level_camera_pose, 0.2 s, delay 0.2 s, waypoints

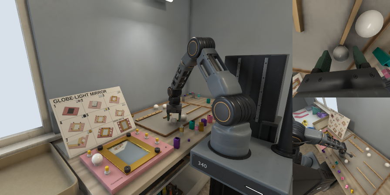R 174 407 967, 0 100 -1, 96 0 -27, 62. Base. Camera 450, -1 25 97, 100 3 0
R543602492500600499596500473062 B500500500

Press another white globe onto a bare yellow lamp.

R543604492500600500597500474022
